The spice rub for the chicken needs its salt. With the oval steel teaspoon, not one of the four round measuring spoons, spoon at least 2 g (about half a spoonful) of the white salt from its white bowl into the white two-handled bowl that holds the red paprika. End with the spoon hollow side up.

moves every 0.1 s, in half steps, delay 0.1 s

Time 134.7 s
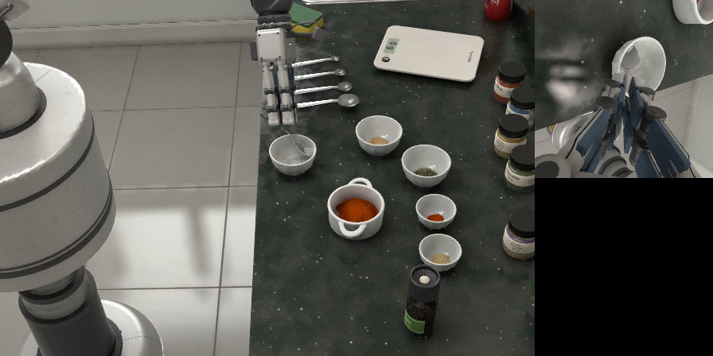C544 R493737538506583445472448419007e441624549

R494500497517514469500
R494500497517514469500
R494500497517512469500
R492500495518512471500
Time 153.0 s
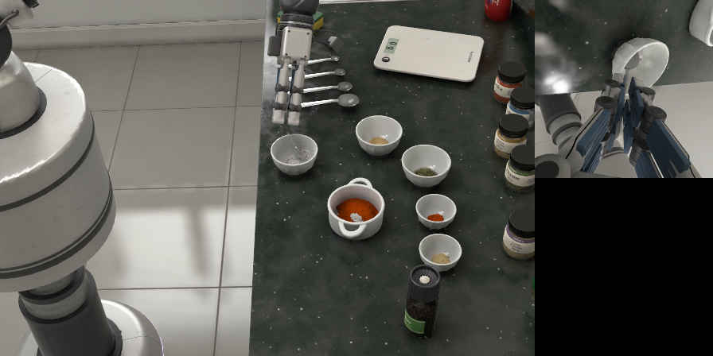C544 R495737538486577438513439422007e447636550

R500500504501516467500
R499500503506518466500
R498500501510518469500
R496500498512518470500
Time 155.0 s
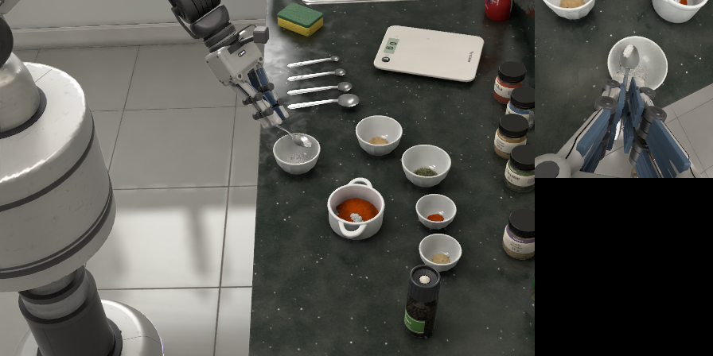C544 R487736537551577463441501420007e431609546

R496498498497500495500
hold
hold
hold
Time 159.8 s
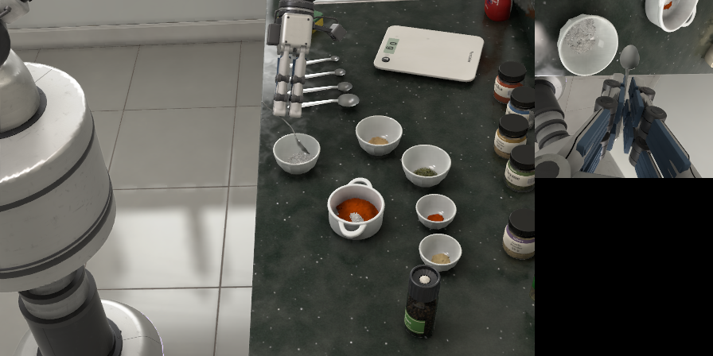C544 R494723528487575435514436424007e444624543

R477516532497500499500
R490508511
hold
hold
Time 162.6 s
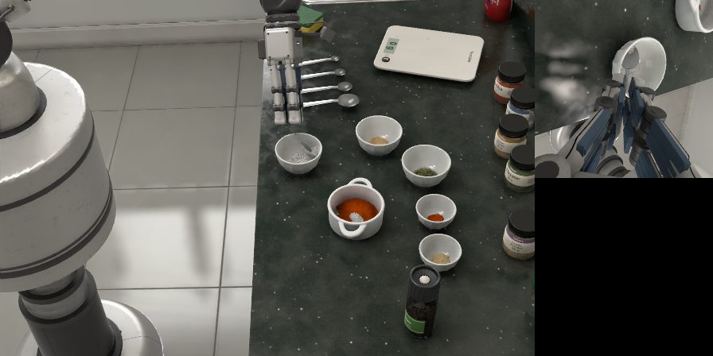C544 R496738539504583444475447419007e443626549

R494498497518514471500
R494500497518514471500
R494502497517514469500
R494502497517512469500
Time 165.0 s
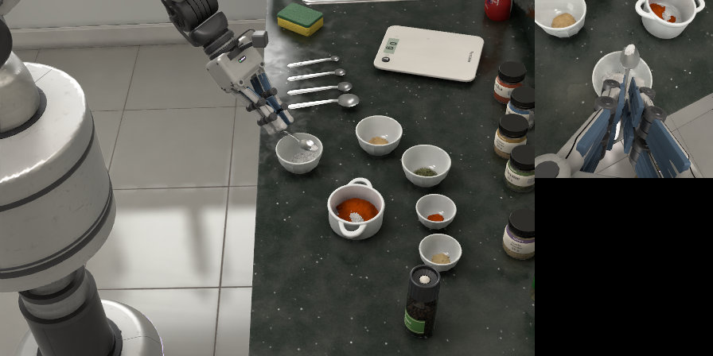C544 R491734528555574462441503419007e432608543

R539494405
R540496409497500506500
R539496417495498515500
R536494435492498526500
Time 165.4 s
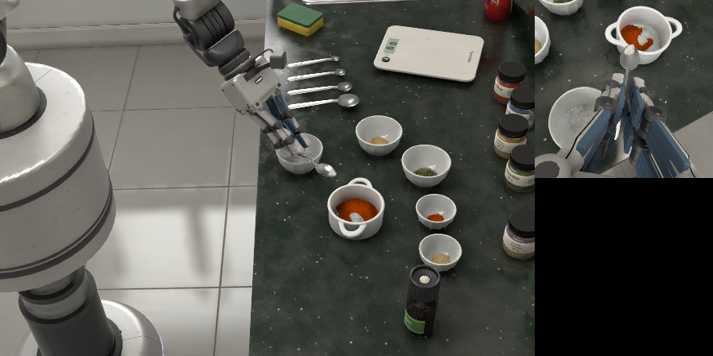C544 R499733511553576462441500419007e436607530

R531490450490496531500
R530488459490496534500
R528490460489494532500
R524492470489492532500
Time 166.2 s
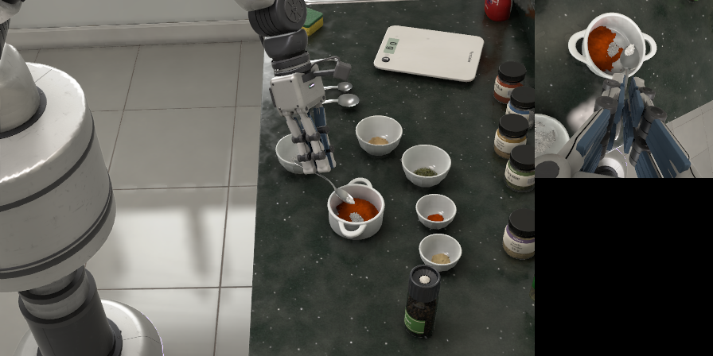C544 R509729497520586454455466418007e441611521

R513492499490486538500
R513494499490484538500
R514494501492482537500
R515496498491482536500
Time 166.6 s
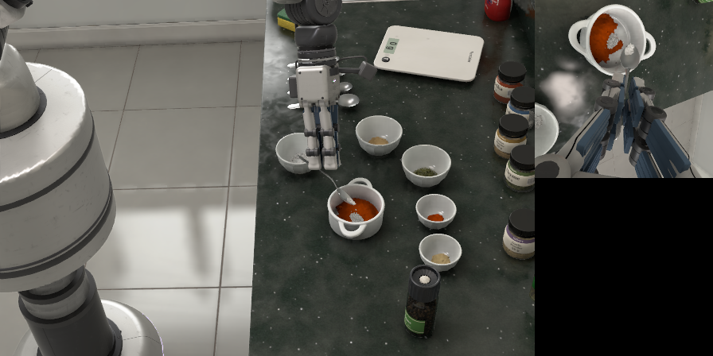C544 R511728497502586449474452417007e446619522

R515494498492482535500
R515496498492480535500
R515498498494478534500
R514500496493478532500
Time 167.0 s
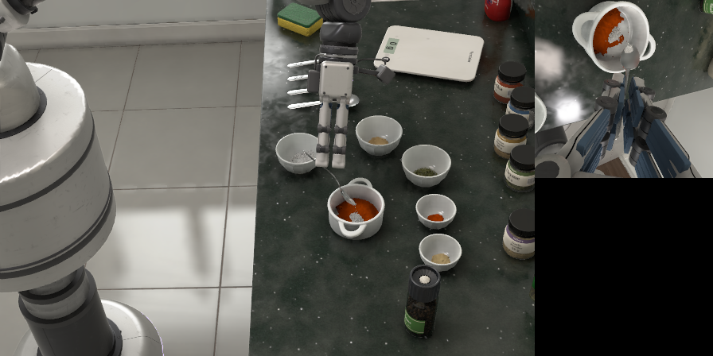C544 R514727497488583445497444417007e452629523

R512500497494480529500
R508498498497488518500
hold
hold
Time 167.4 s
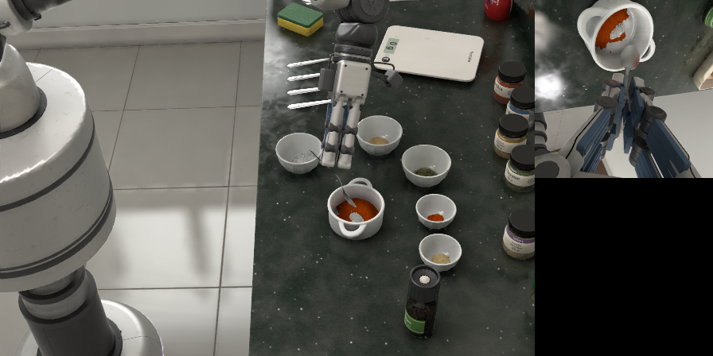C544 R516726496481578441516443419007e456639524

hold
hold
hold
R490486515
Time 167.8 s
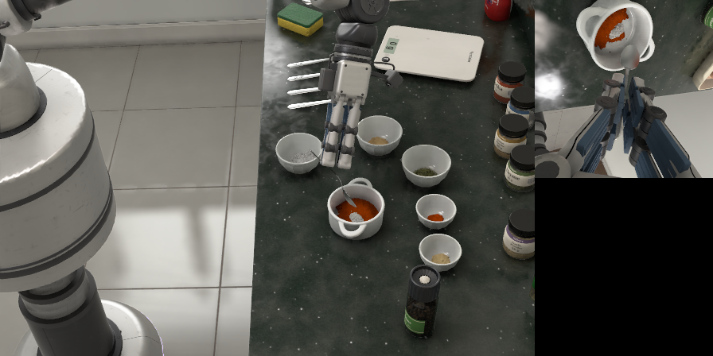C544 R516726496481579441515443419007e456639524

R478474534499498503500
R460468563500498504500
R444476582
R435484594502500503500
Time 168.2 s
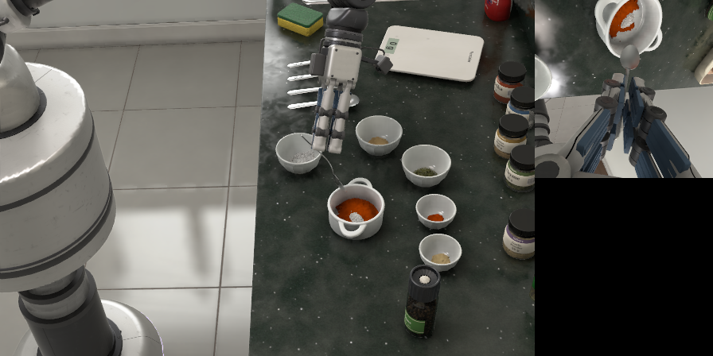C544 R511722504481578441517443419007e453634527

R431490596500500504500
R434498597500500504500
R436504596500498504500
R447512580
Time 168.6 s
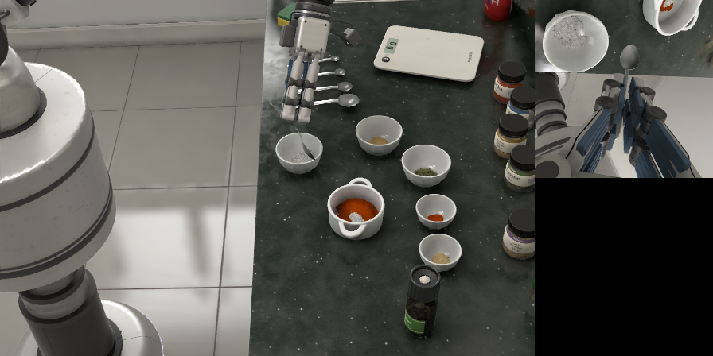C544 R498721523480578441519444420007e447626537

R458514559503500505500
R479512531
hold
R500500500500500500500
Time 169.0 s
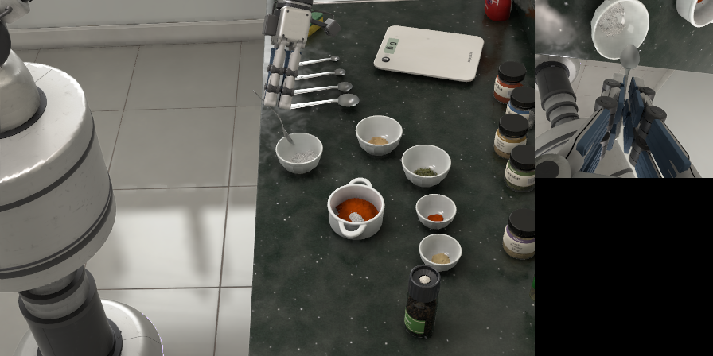C544 R491723533478578442521445419007e444625544

hold
R500500500
R497508499
R493520492
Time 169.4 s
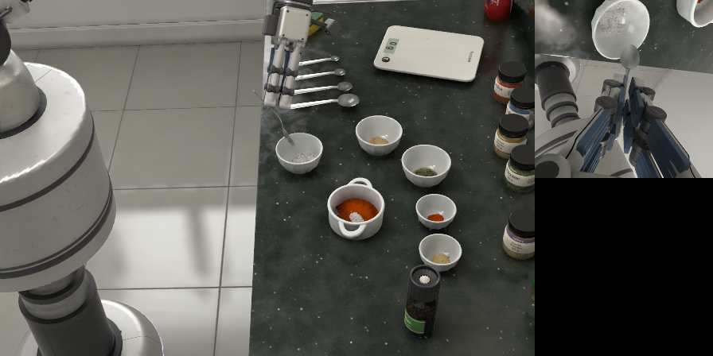C544 R491723533478578442521445419007e444625544

R491534489
R494540490
R494542494
R496540498
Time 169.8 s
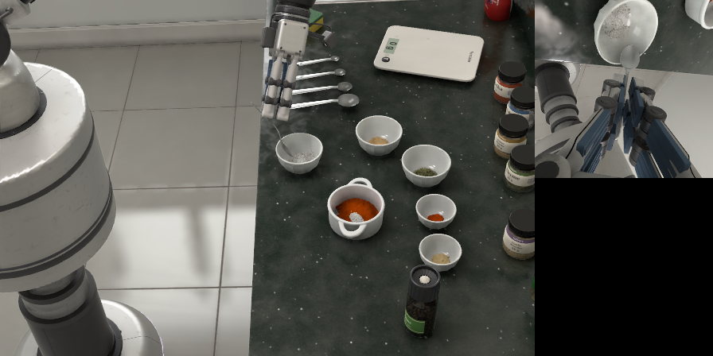C544 R490729532478578441521445419007e445627544

R500536500499500498500
R503528505497500495500
R505520513495500491500
R507514519492500491500
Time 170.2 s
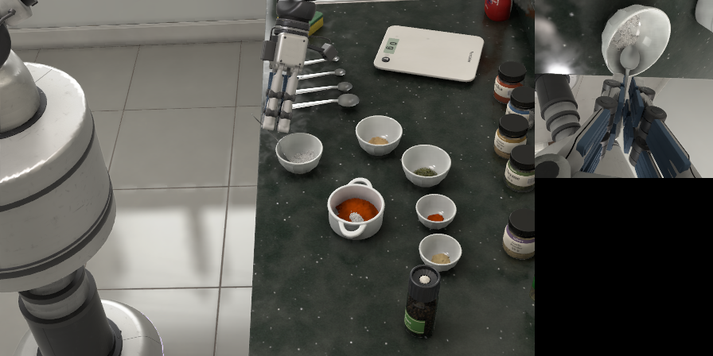C544 R490736532480578440520444420007e447631545

R509508520493500492500
R514502520
R515498517503500501500
R516498516505500504500
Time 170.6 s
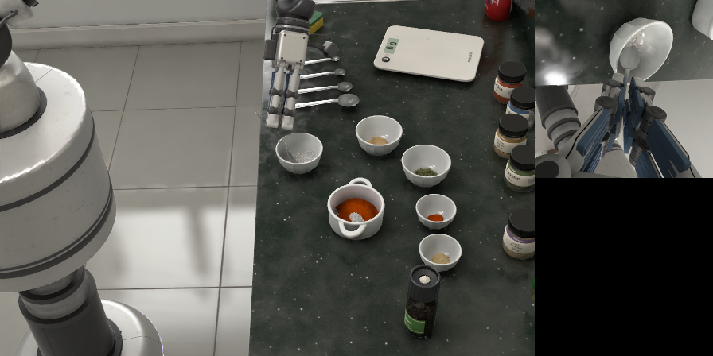C544 R492737536483576438517440422007e447634549

R517498513505500504500
R517500513
R518498510502502499500
R518498508501506490500
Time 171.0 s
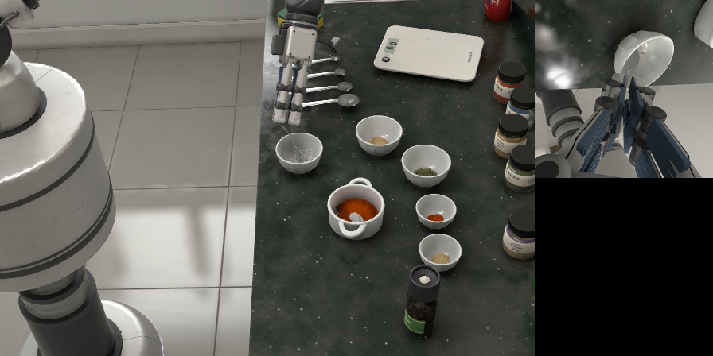C544 R495737538481577440519443420007e448638549

R515498505502510483500
R509500504500514477500
R505500504502516471500
R502500503504518467500
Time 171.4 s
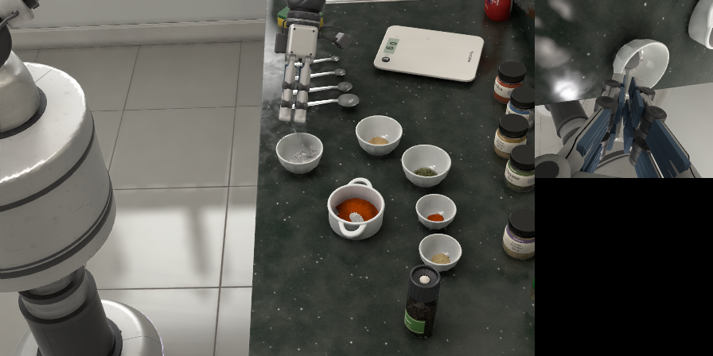C544 R498737539486580441506441419007e448637549

R498500501507518468500
R496498500508518470500
R496500500511518471500
R495500499512516470500
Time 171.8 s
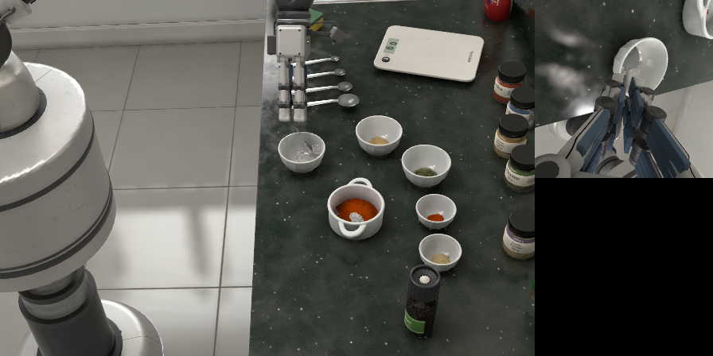C544 R498737540498585447481447417007e444627548

R494500497512516470500
R494500497513516471500
R494502497515516470500
R494502497517514469500
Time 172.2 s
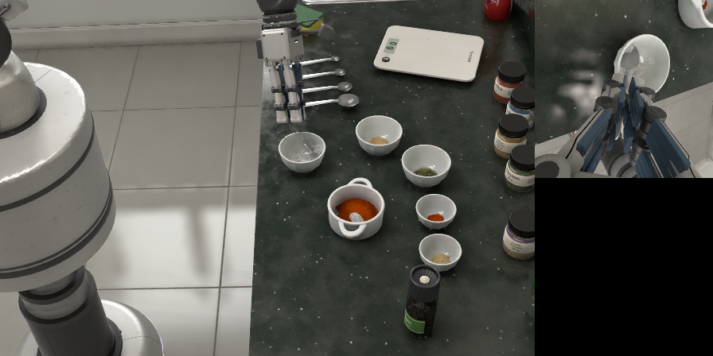C544 R497737539509588453465459416007e441621546

R491500496517514469500
R492500498516512472500
R492502498516512472500
R491502496518512471500
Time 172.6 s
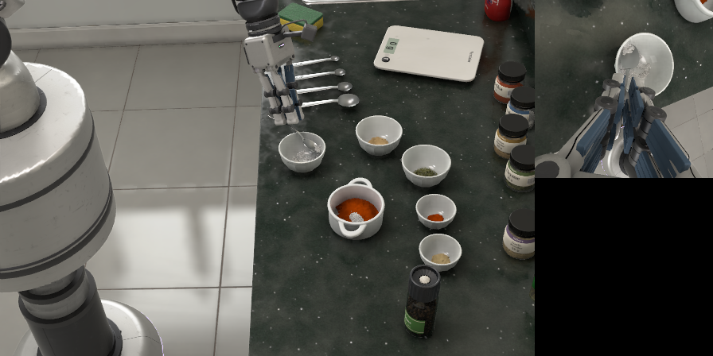C544 R495737539523589462451477416007e437614543

R491500496518512471500
R489500497516510472500
R486498499508508470500
R480494498496504470500
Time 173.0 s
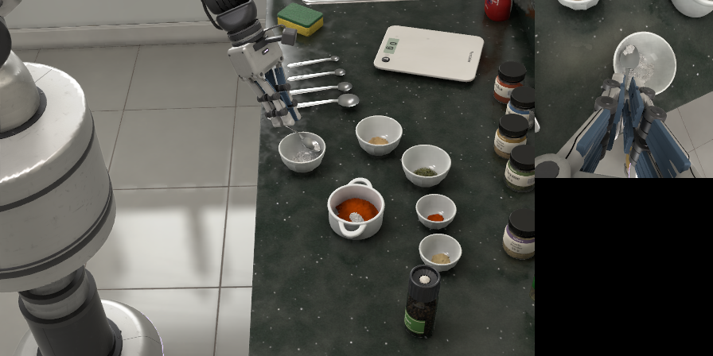C544 R493737538538587469442497419007e434609541

R478488499489502469500
R482488497487500473500
R487492498492500482500
R495496499
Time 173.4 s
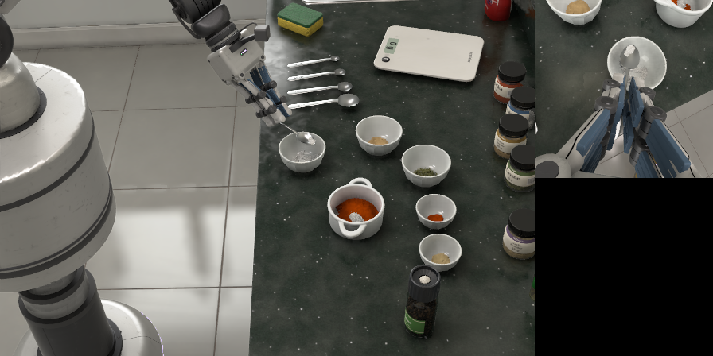C544 R489735538554576464441503419007e431609546

hold
hold
hold
hold
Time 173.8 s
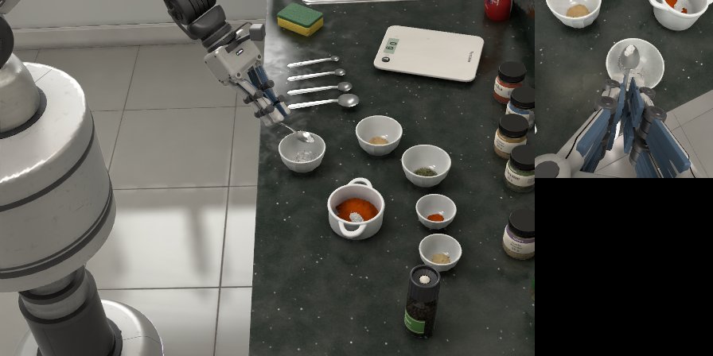C544 R489735538555575463441503419007e430609548

hold
R506498483
R514494464
R524490437
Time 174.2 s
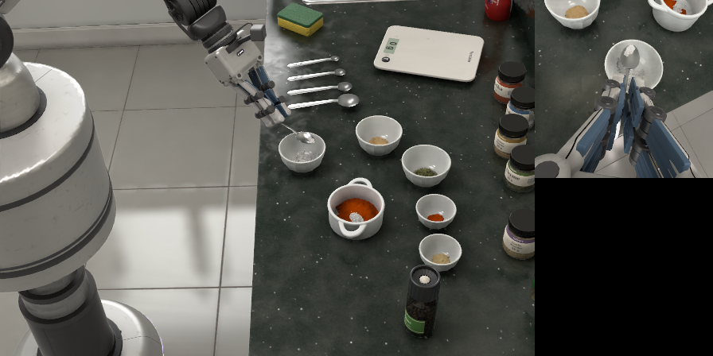C544 R489735536555575463441503419007e431609547

R531488419
R537490404499502498500
R537494402
R538496406499500505500
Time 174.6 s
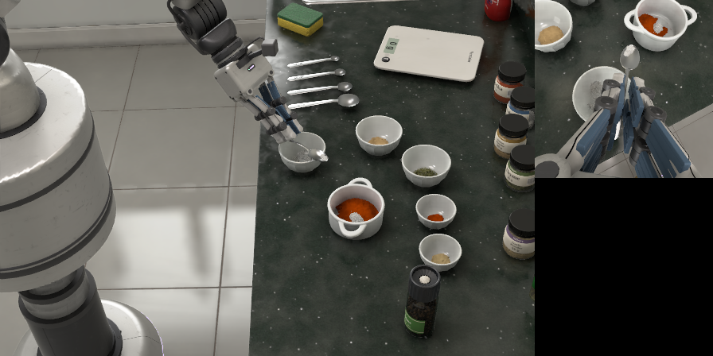C544 R496733518555575463441503419007e435607533

R538498415496498514500
R534494431491498524500
R530490448488498530500
R528488460490496534500
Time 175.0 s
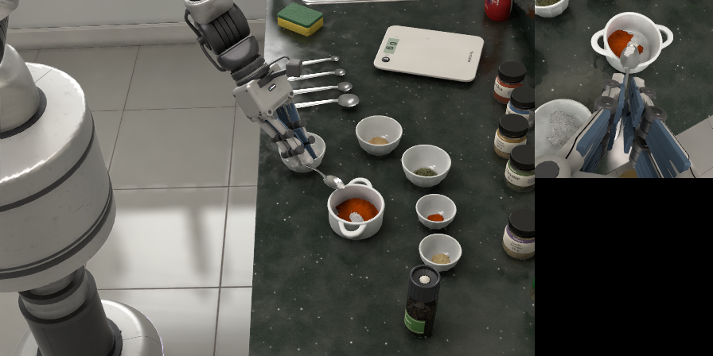C544 R502732504547579460442494419007e437607524

R528490460490494531500
R524492470490492534500
R518492483488490535500
R515490498489490537500
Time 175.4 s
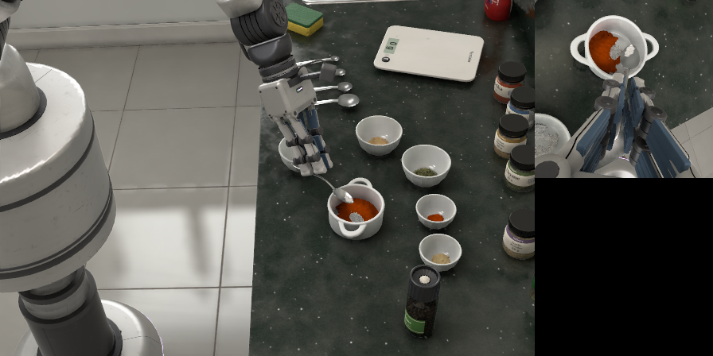C544 R508730497527585456450473418007e440610520

R512492500489488537500
R514492501490486538500
R514492501490486538500
R514492501492484537500
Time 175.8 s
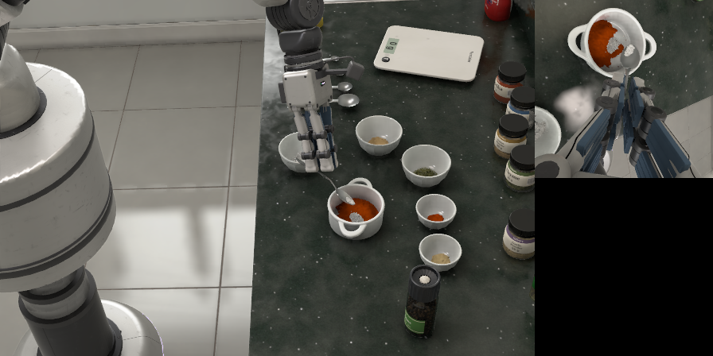C544 R510728497509587452465457417007e445616521

R514494501492482537500
R515496498492482537500
R515496498491482536500
R515496498492480535500
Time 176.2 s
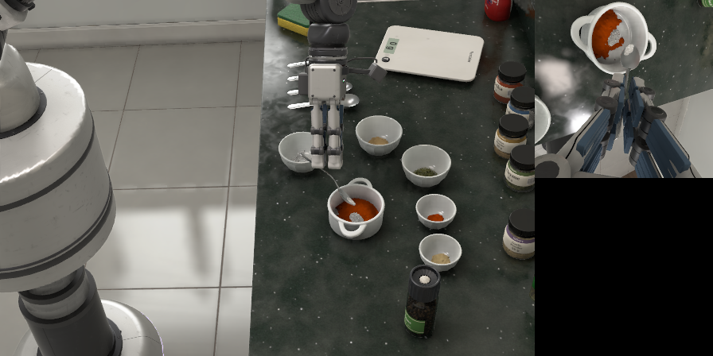C544 R513727497493585447487447416007e451626523

R515496498492478535500
R514498496493480532500
R512500497496482528500
R508500498497488518500
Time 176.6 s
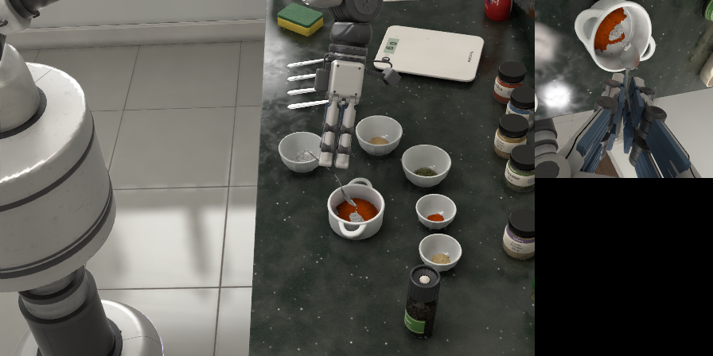C544 R516727496483580443508443418007e454635524

hold
hold
hold
hold
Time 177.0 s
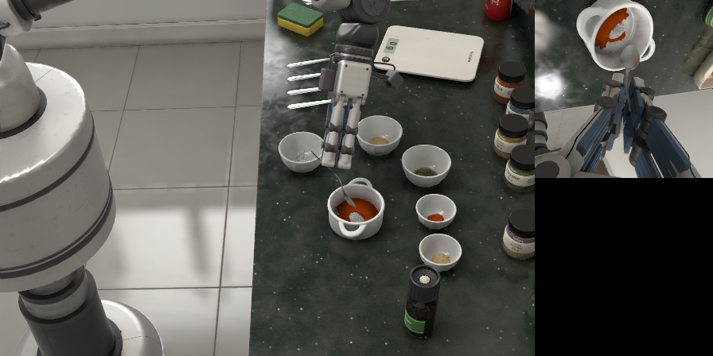C544 R516727496481579441515443419007e456639524

hold
hold
R489488516499498498500
R476476538496498498500
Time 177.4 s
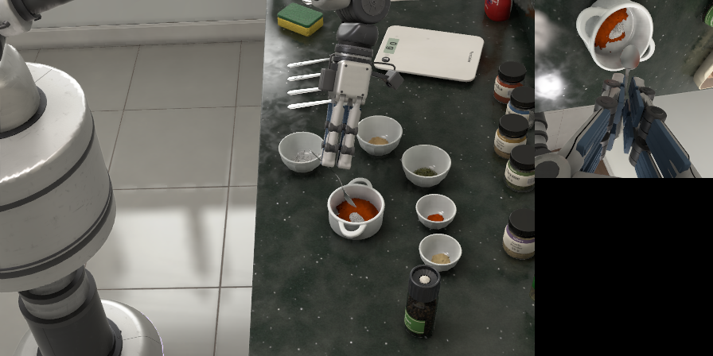C544 R516727496481579441515443419007e456639524

R458472567495498496500
R444480586495500496500
R437490598495500496500
R434496601496500498500
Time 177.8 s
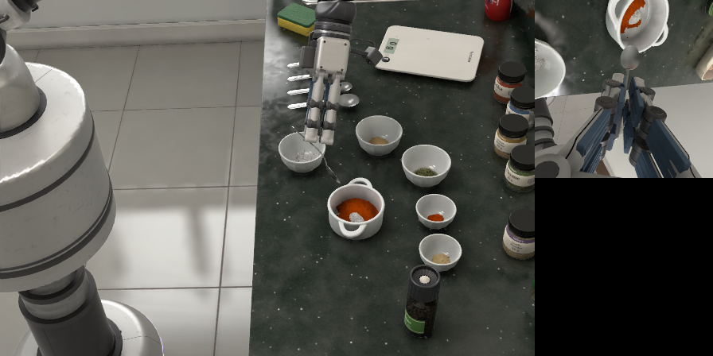C544 R506722512484577438514440421007e449628534

R435502603496498498500
R437508598496500498500
R447516580495500496500
R460520558495500496500
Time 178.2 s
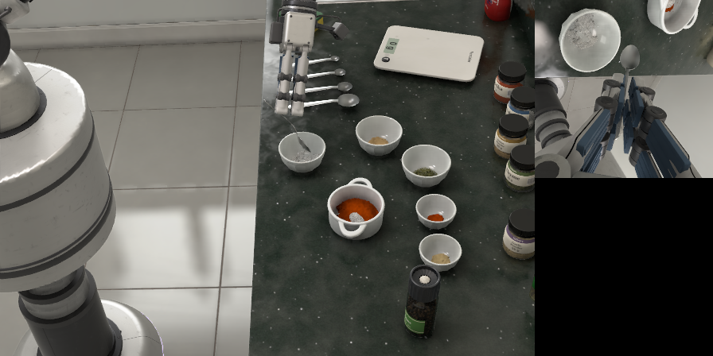C544 R495723529486576436513437423007e445625543

R479514531
R493506511
hold
hold
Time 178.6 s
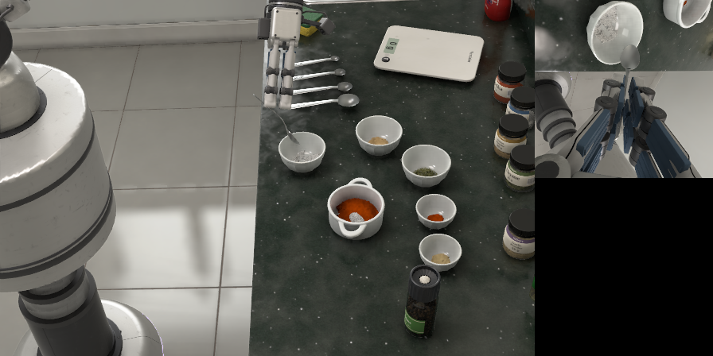C544 R491725535488575435512436424007e442625548

hold
R499514494
R496528489
R495540487
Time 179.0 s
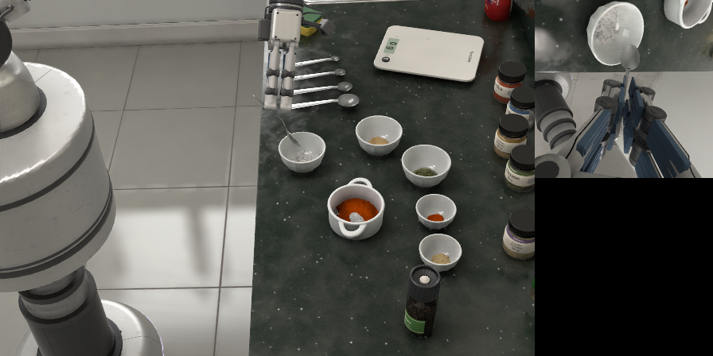C544 R491726534488575435512436424007e442626548

R497542490
R497540495
R499538498
R505530501
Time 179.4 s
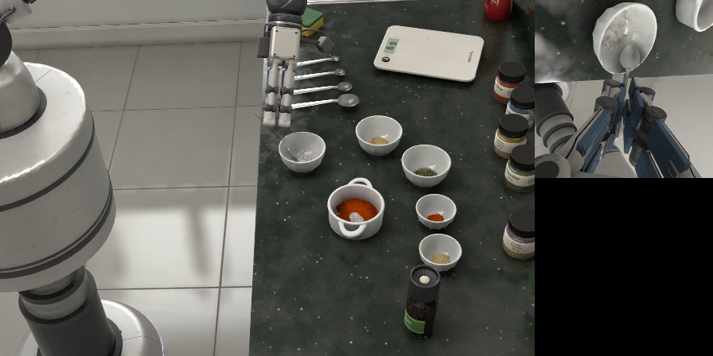C544 R490734533488575435513436424007e445630548

R509522504
R513512506499500498500
R513504511
R514502515498498497500
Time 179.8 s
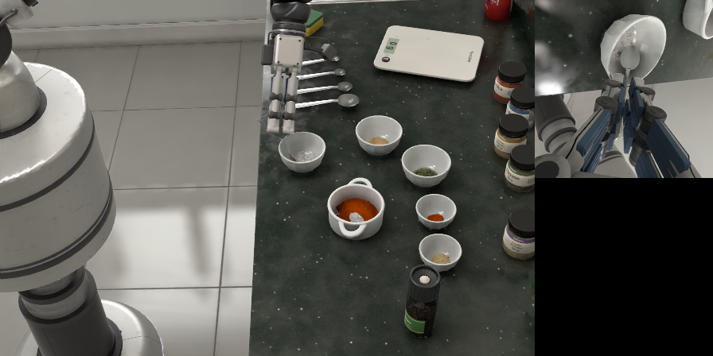C544 R492738533488574434512435425007e446634549

R514504520497498495500
R512504521497500495500
R514504520497500495500
R515500514500502496500
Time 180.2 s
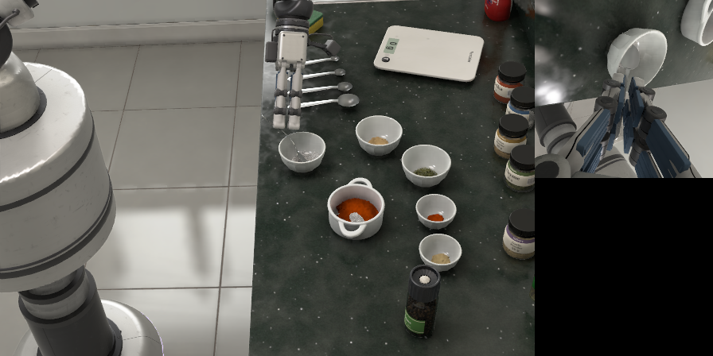C544 R495739537490574433511434426007e446637551

R517498513502504496500
R516494511507508491500
R514494508509512483500
R509494504511514475500
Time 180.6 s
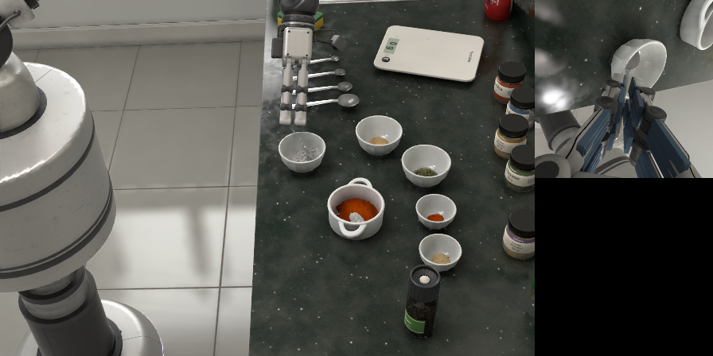C544 R498738540491575435505435424007e447639552

R504496502512516472500
R501496502513518471500
R498496501513518471500
R496498498515516470500
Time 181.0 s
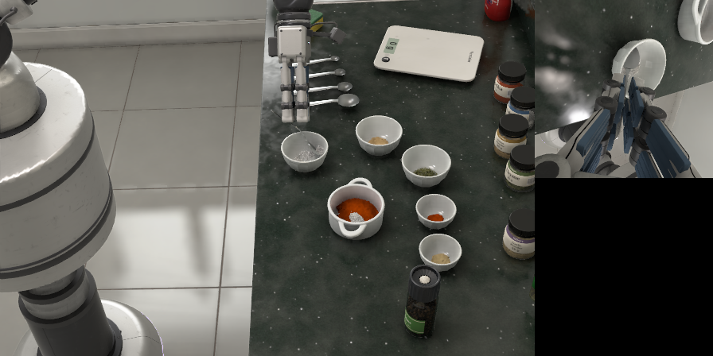C544 R499738540499581442484442420007e445632550

R495498499516514472500
R495498499516514472500
R496500498516514472500
R494502497518514471500
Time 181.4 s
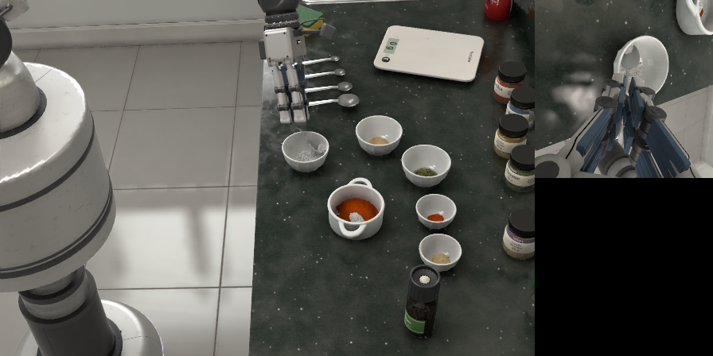C544 R498737540510586450466456417007e442623547

R494500497517514469500
R491500496517512469500
R491500496518512471500
R491502496518510471500
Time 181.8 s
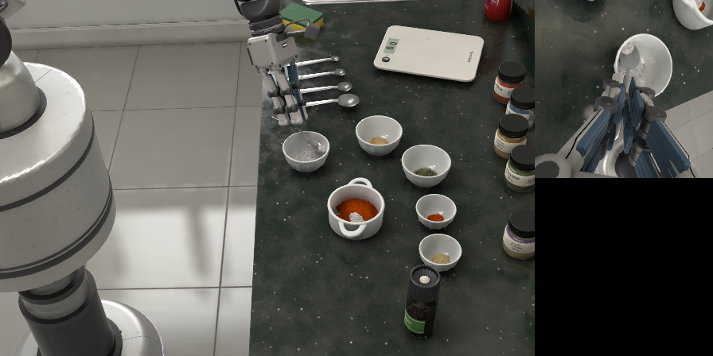C544 R497738539526588460450476417007e437614544

R492500495518510471500
R491502496518510471500
R491498496518510471500
R485494497507506473500
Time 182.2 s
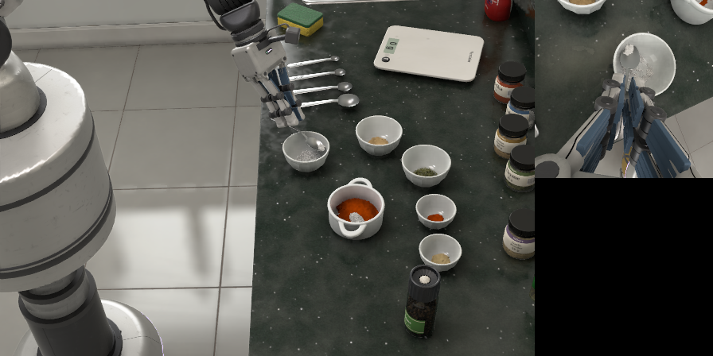C544 R495738538539586467443494418007e435611543

R483488498495502473500
R480486498489502477500
R483488498491502480500
R489492497496500489500
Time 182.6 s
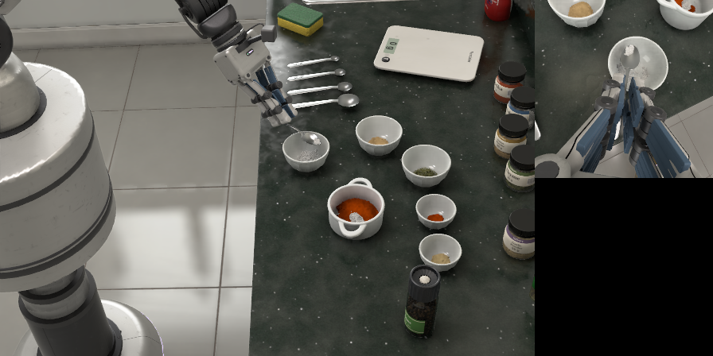C544 R491735538554576464441503419007e431610546

R496498498497500495500
hold
hold
hold
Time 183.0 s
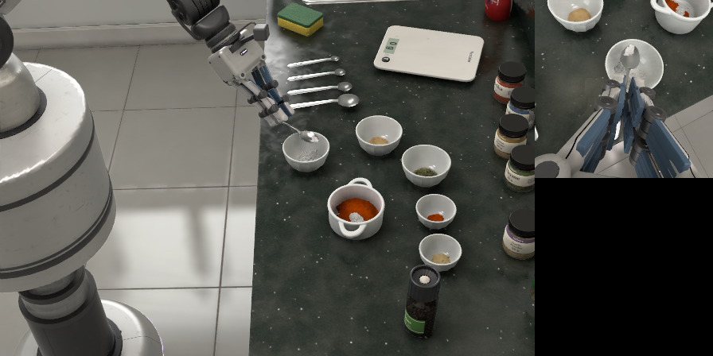C544 R491735538555575463441503419007e431610547

hold
hold
R504496484
R512494465502500499500
